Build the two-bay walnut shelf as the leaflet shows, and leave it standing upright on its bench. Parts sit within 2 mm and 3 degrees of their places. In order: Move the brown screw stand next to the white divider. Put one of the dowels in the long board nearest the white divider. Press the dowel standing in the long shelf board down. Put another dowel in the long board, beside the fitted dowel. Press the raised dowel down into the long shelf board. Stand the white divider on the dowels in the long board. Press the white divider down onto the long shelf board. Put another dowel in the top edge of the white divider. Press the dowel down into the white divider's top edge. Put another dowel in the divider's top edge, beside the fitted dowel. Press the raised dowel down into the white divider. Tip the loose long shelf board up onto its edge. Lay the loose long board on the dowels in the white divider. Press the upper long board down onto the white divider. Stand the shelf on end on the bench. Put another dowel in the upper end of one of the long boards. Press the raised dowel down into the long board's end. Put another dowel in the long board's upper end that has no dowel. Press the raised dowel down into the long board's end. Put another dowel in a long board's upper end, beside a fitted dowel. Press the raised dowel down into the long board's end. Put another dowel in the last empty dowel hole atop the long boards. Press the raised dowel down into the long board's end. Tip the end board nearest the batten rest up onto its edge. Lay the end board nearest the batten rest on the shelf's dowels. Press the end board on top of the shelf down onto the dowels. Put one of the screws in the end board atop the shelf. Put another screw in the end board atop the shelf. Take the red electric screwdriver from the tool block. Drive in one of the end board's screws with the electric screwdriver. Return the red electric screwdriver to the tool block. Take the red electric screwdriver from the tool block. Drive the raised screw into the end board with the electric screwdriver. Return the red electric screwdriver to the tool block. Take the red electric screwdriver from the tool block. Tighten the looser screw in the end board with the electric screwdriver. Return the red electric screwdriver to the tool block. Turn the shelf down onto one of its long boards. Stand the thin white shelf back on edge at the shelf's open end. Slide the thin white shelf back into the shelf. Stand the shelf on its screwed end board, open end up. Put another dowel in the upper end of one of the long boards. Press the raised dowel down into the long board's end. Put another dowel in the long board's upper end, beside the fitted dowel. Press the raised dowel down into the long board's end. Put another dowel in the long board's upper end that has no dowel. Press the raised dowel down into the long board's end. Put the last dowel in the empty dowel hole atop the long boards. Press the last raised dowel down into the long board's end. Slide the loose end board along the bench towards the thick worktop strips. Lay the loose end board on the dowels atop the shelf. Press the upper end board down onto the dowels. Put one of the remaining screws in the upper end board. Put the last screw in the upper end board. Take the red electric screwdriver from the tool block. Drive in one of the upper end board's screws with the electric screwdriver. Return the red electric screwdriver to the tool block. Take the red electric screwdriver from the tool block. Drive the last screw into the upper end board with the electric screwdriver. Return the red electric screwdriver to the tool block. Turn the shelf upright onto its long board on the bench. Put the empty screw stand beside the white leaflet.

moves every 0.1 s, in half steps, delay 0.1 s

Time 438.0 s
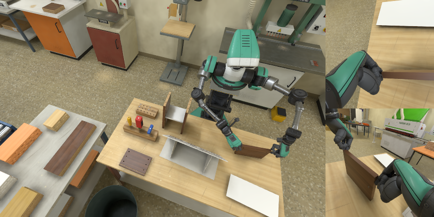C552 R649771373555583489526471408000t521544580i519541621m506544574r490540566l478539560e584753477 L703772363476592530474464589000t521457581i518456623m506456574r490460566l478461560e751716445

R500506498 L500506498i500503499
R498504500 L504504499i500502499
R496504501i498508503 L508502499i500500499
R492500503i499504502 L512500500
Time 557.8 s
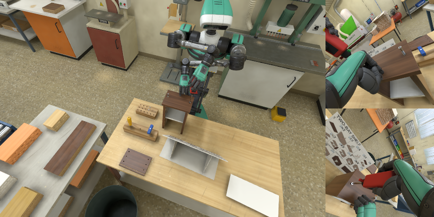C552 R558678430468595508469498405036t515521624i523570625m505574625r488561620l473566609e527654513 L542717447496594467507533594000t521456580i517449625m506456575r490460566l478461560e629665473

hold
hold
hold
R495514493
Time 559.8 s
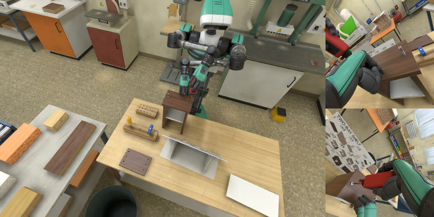C552 R557679430468595508469498405037t514521624i524570625m505575625r488561620l473566609e527654513 L542717447496594467507533594000t521456580i517449625m506456575r490460566l478461560e629665473

R495512493
hold
R495512493
Li499492501
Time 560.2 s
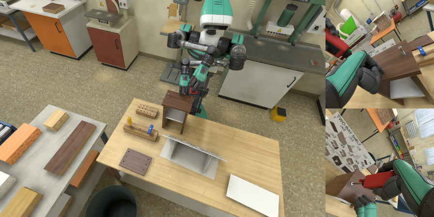C552 R558679430468595508470498405037t514521624i524570625m505575625r488561620l473566609e527654513 L542717447496594467507533594000t521456580i517449625m506456575r490460566l478461560e629665473

hold
hold
hold
R495512493t516555469m500476492r501499500
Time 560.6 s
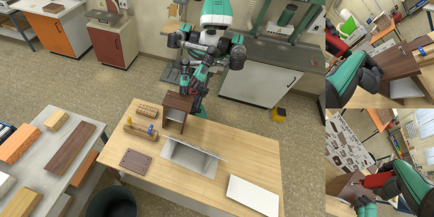C552 R558679430468595508470498405037t514521624i524570625m505575625r488561620l473566609e527654513 L542717447496594467507533594000t521456580i517449625m506456575r490460566l478461560e629665473

hold
hold
hold
hold
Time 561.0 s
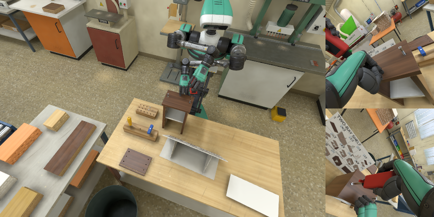C552 R558679430468595507470497405037t513521624i524570625m506576625r489562621l473566609e527654513 L542717447496594467507533594000t521456580i517449625m506456575r490460566l478461560e629665473

hold
R493512495
hold
R495512493
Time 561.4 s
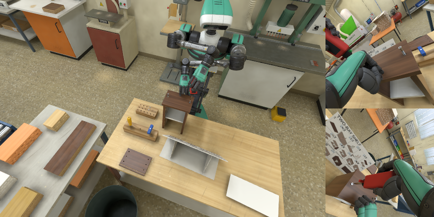C552 R557679430468595507470497405037t513521624i524570625m506576625r489562621l473566609e527654513 L542717447496594467507533594000t521456580i517449625m506456575r490460566l478461560e629665473

hold
hold
hold
hold
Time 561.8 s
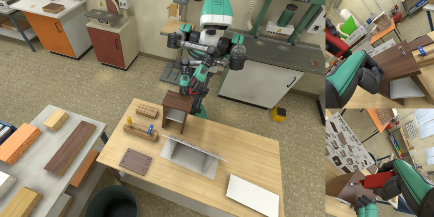C552 R558679430468595507470497405037t513521624i524570625m506576626r489562621l473566609e527654513 L542717447496594467507533594000t521456580i517449625m506456575r490460566l478461560e629665473

hold
hold
hold
hold
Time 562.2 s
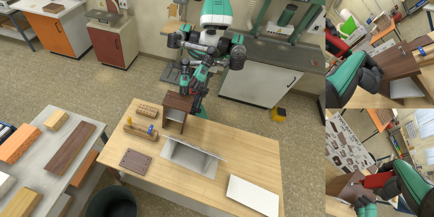C552 R558679430468595507470497405037t512521624i524570625m506576626r489562621l473566609e527655513 L542717447496594467507533594000t521456580i517449625m506456575r490460566l478461560e629665473

hold
hold
hold
hold
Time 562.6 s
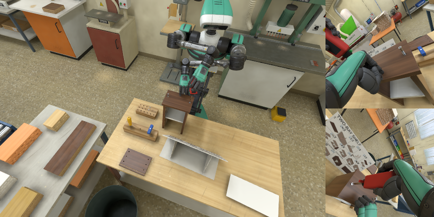C552 R558679430468595507470497405037t512521624i524570625m506576626r489562621l473566609e527655513 L542717447496594467507533594000t521456580i517449625m506456575r490460566l478461560e629665473

hold
hold
hold
Ri496468487m499474491
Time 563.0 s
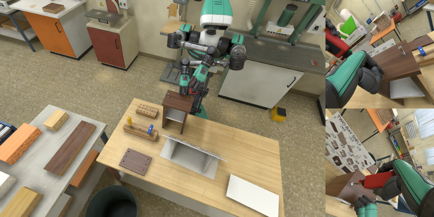C552 R558679430468595507470497405037t512521624i524570625m506576626r489562621l473566609e527655513 L542717447496594467507533594000t521456580i517449625m506456575r490460566l478461560e629665473

hold
hold
hold
hold
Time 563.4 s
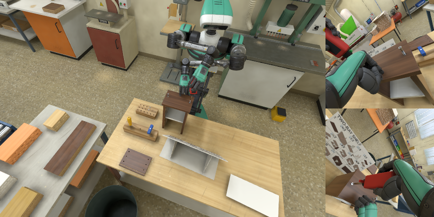C552 R558679430469595508470498405037t512521624i522570625m505576626r488562621l473566609e527655513 L542717447496594467507533594000t521456580i517449625m506456575r490460566l478461560e629665473

hold
R495512495
hold
R493512493
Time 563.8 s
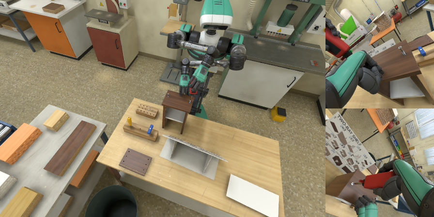C552 R558680430469595508470498405037t512521624i521571625m505576626r488562621l473566609e527655513 L542717447496594467507533594000t521456580i517449625m506456575r490460566l478461560e629665473

R493514493
hold
hold
hold
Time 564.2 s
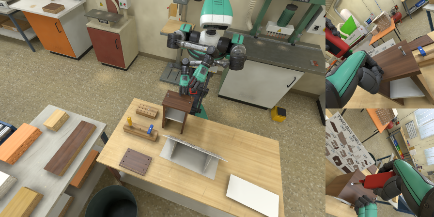C552 R558680430469595507470497405037t512521624i521570625m505576626r488562621l473566609e527655513 L542717447496594467507533594000t521456580i517449625m506456575r490460566l478461560e629665473

hold
hold
hold
hold
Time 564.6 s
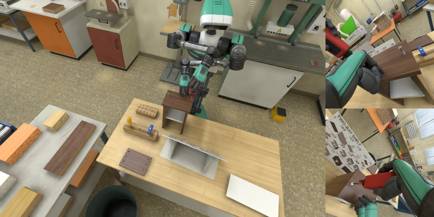C552 R558680430469595507470497405037t512521624i521570625m505576626r488562621l473566609e527655513 L542717447496594467507533594000t521456580i517449625m506456575r490460566l478461560e629665473

R495514493i499469488m499474491r501497499
hold
Ri496468487
Rt518552470i486465485m500479492r499497499
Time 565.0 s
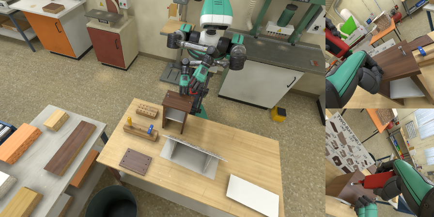C552 R557680430469595507470497405029t510526623i537569624m503571625r489560620l473566609e527655513 L542717447496594467507533594000t521456580i517449625m506456575r490460566l478461560e629665473

Rr499500500
hold
Rt521549471i491462485
R493512493
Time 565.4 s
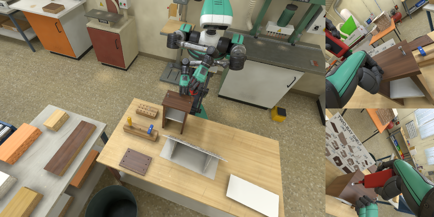C552 R558680430469595508469498405031t512526623i528575625m500571625r488560620l473566609e527655513 L542717447496594467507533594000t521456580i517449625m506456575r490460566l478461560e629665473

Rt517548472i492458483
hold
hold
hold
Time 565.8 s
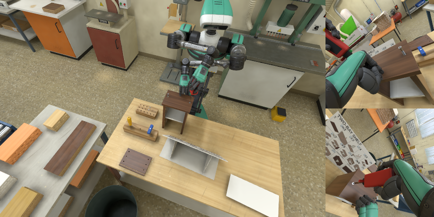C552 R558680430469595508469498405031t512527623i528575626m500571625r488560620l473566609e527655513 L542717447496594467507533594000t521456580i517449625m506456575r490460566l478461560e629665473

hold
R493514493
Li499493501
hold
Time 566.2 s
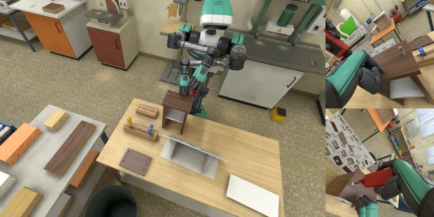C552 R558680430469595508469498405031t514527623i528576626m500570625r488560620l473566609e527655513 L542717447496594467507533594000t521456580i517449625m506456575r490460566l478461560e629665473

hold
Rt514547473r500499500
hold
hold
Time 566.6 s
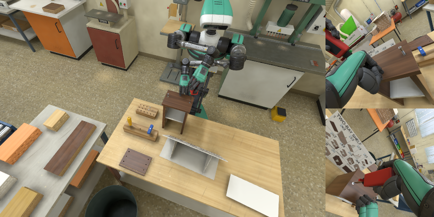C552 R558680430469595509468498405031t517527623i527576626m501569625r488560620l473566609e527655513 L542717447496594467507533594000t521456580i517449625m506456575r490460566l478461560e629665473

Rr500503501
hold
R493516491
Rm504483493r500499499 Li499494501
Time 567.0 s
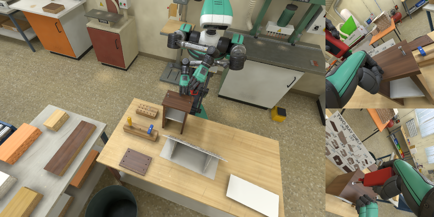C552 R558680430469595509468499405031t518527623i527577626m501569625r488562621l473566609e527655513 L542717447496594467507533594000t521456580i517449625m506456575r490460566l478461560e629665473

Rt512546475m504482493
hold
Rt513547474r500497499
hold
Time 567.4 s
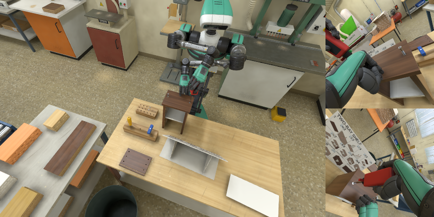C552 R558680430469595509468498405031t516527623i527576626m501570625r488561620l473566609e527655513 L542717447496594467507533594000t521456580i517449625m506456575r490460566l478461560e629665473

Rr500499500
Rr500502501 Li499494501
R493518491
hold
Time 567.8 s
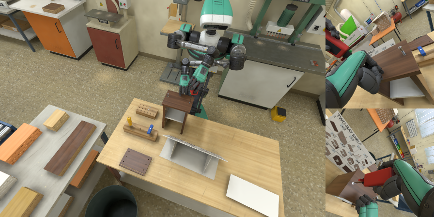C552 R558680430469595509468498405031t517527623i527577626m501569625r488560620l473566609e527655513 L542717447496594467507533594000t521456580i517449625m506456575r490460566l478461560e629665473

hold
hold
Li499495501
Rt512547474i493458483m505482492
